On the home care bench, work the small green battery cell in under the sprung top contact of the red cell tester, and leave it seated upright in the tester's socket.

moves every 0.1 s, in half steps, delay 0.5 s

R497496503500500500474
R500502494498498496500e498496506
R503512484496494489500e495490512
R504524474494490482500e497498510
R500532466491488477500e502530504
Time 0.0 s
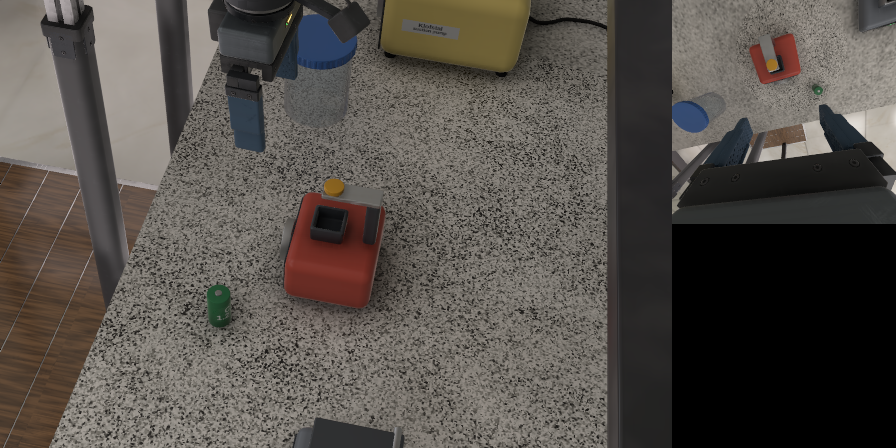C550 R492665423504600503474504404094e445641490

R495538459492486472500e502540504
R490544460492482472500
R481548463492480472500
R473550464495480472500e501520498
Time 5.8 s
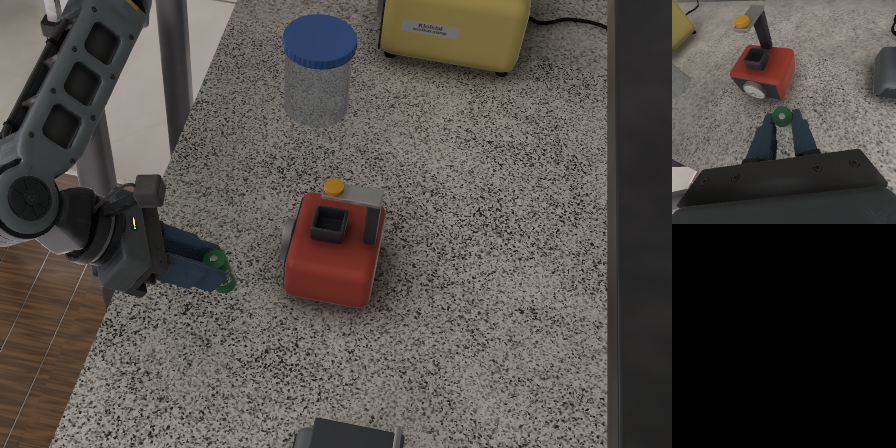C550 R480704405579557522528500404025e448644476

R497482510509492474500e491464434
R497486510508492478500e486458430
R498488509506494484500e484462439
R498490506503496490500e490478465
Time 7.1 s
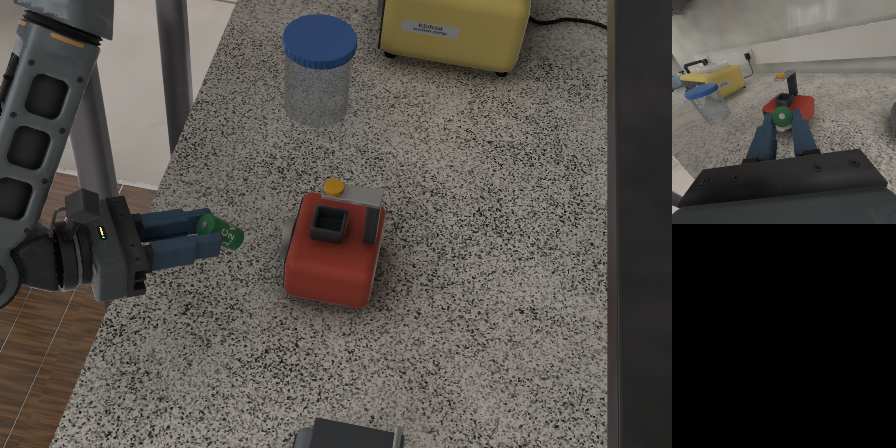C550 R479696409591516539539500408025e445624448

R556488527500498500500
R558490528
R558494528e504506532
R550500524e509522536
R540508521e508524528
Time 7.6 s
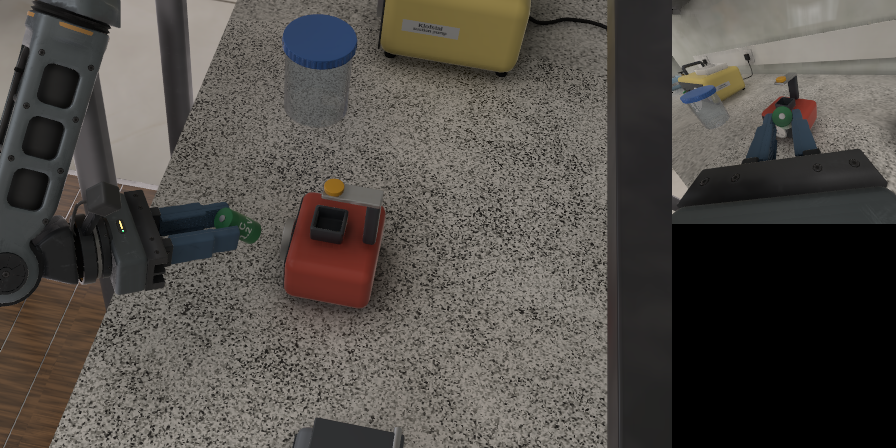C550 R487695412591516539540500408025e445622453

R528512516500500497500
R519512511
R512512508499500502500e505518510
R508512506496500507500e505518522
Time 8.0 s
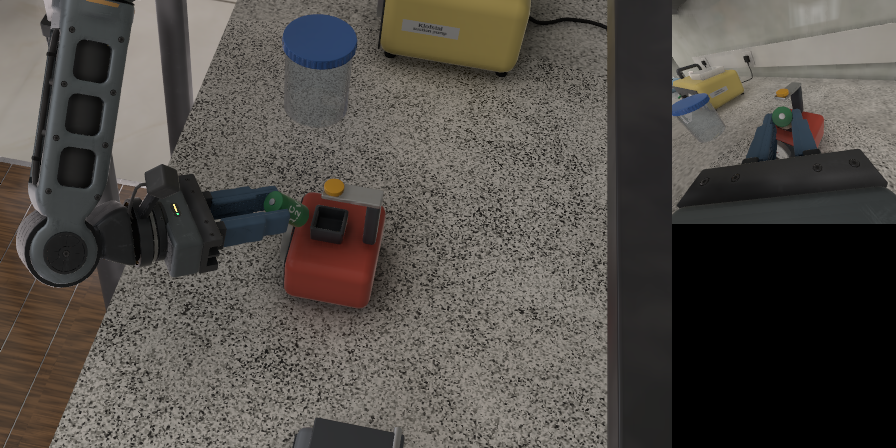C550 R499695418590516540541500409025e445623460

R505508507495500512500e504516532
R502504504494500516500e501506533
R499500504492500519500
R497500503492500519500
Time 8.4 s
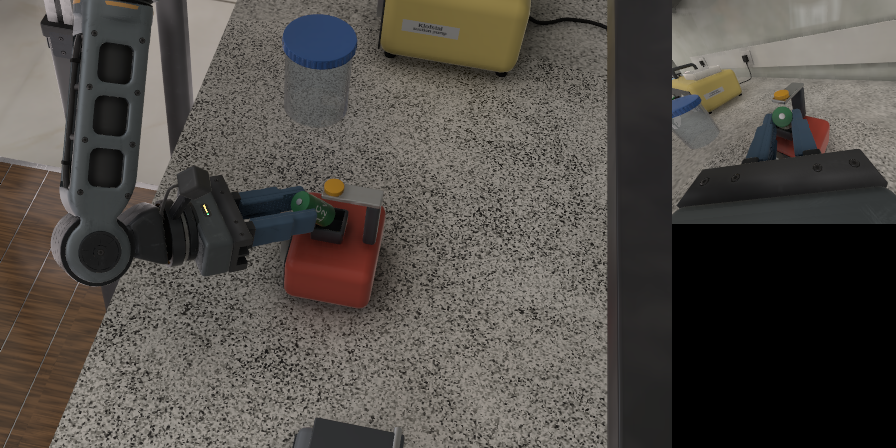C550 R504698420590516540541500409025e446627462

R499498504492500519500
R500496503490500521500
R500496503490500521500
R500496503492500522500
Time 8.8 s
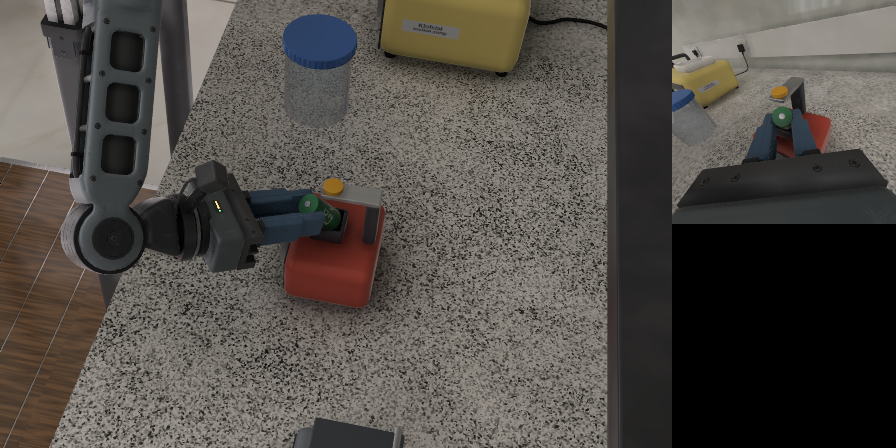C550 R506700421588527539541500409025e447628468

R502496504491500523500e496504536
R502496504488500524500e498516543
R503498505489500525500
R503498505489500525500
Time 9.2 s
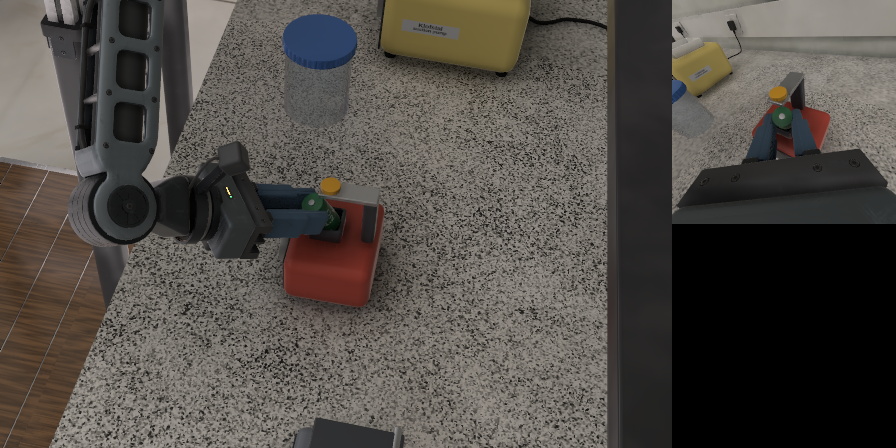C550 R506700421583543537541500409025e445626474

R505500507488500526500
R505500507488500526500
R505502507489500525500
R506504505489500522500
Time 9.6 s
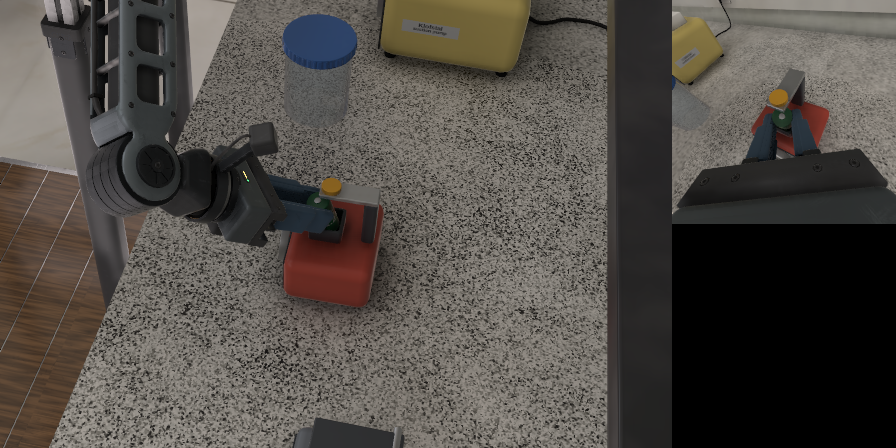C550 R507700421573560533541500409025e445627481

R502504504493500515500
R500502503
hold
hold
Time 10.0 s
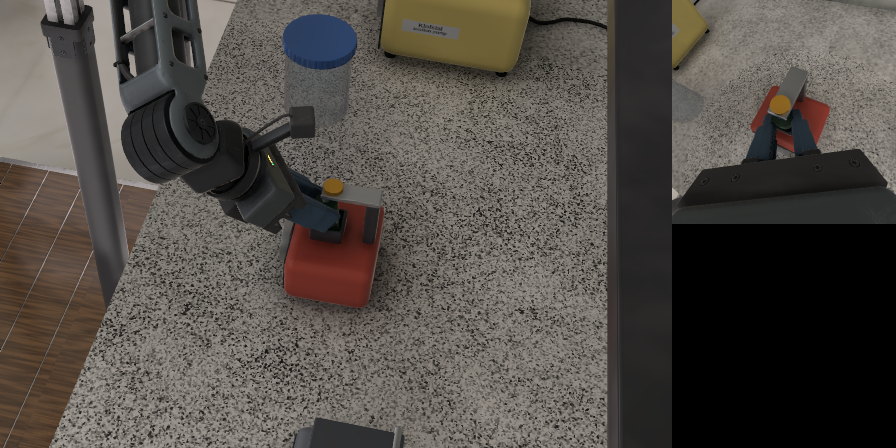C550 R509701422560575527541500409025e444627486

R499502502500500500520
hold
hold
hold
R499502504
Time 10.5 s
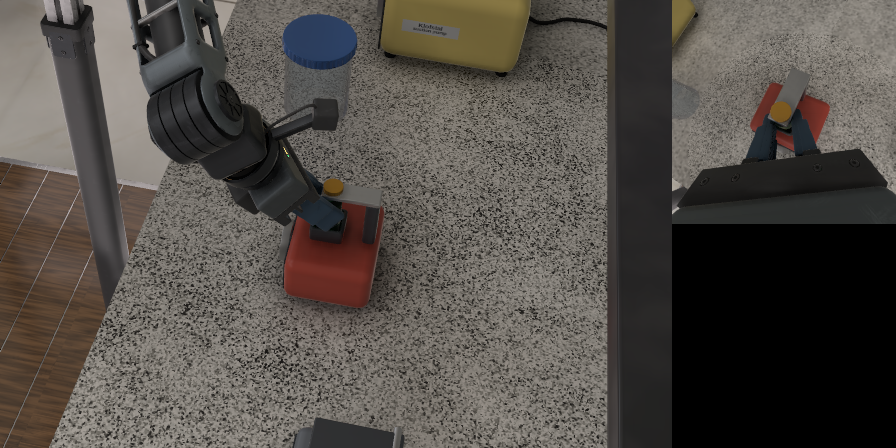C550 R509701422555580524541500409025e444628487

R499500504
hold
hold
R493488499
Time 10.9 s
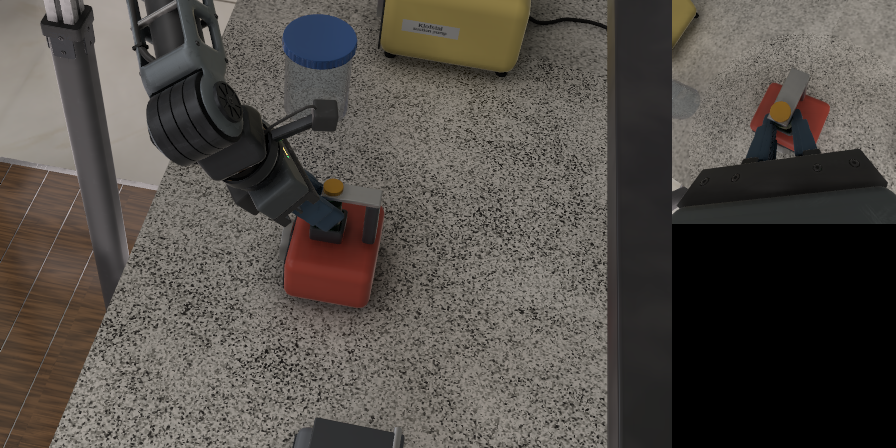C550 R509701422555580525541500409030e444628487

R483472496
R471452491497500503500
R459434486498500506500
R455426482496500507500e494486508
R455424482495500509500e495492509
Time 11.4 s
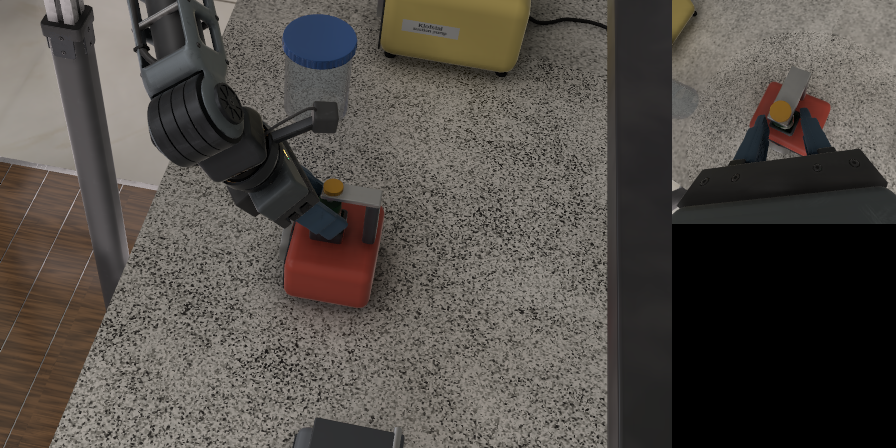C550 R509702422555580525541500409045e444628487

R462434486497500510500e497494503
R469446490498500509500e502504501
R481466494498500506500e504514501
R492482501e503510500
